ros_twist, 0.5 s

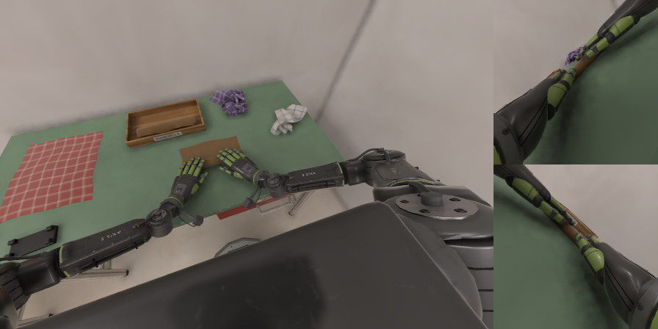R 427 -76 819, 42 24 -88, 76 44 48, 30, tips 55 104 74, 26 145 94, 5 153 103, -17 144 97, -40 123 85. L 422 79 818, 42 -23 -88, -76 44 -47, 30, tips 55 -104 75, 27 -145 94, 4 -152 103, -18 -145 98, -40 -123 85. Base. Head -18 58. Camera 87 -21 1433, 50 -16 -85, -31 -95 0

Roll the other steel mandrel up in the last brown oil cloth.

right_twist: {linear: {x: 0.026, y: 0.000, z: -0.002}, angular: {x: 0.00, y: 0.00, z: 0.00}}
right_gripper: {position: 0.027}
right_thumb: {thumb_x: 0.000, thumb_y: 0.000, thumb_z: 0.000}
right_index: {index_x: 0.002, index_y: -0.005, index_z: 0.006}
right_middle: {middle_x: 0.000, middle_y: 0.000, middle_z: 0.000}
right_ring: {ring_x: 0.000, ring_y: 0.000, ring_z: 0.000}
right_little: {little_x: 0.000, little_y: 0.000, little_z: 0.000}
left_twist: {linear: {x: 0.027, y: 0.001, z: -0.002}, angular: {x: 0.00, y: 0.00, z: 0.00}}
left_gripper: {position: 0.026}
left_thumb: {thumb_x: 0.000, thumb_y: 0.000, thumb_z: 0.000}
left_index: {index_x: 0.001, index_y: 0.005, index_z: 0.004}
left_middle: {middle_x: 0.000, middle_y: -0.003, middle_z: -0.004}
left_ring: {ring_x: 0.000, ring_y: 0.000, ring_z: 0.000}
left_little: {little_x: 0.000, little_y: 0.000, little_z: 0.000}
cmd_vel: {linear: {x: 0.000, y: 0.000}, angular: {z: 0.000}}
head: {pan: 0.00, tilt: 0.00}
